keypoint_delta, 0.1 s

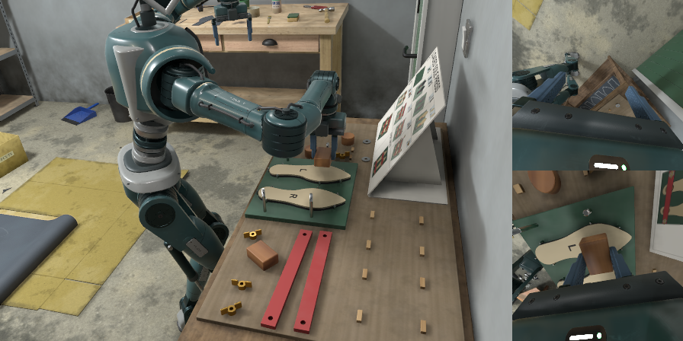R 139 630 1076, -1 100 0, 96 1 -29, 43. L -117 443 1622, -1 100 0, 97 1 22, 110. Base. Camera 730, -4 53 85, 100 8 0

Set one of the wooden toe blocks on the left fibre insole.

R501520500510500497490500503 L500500500 B500500500
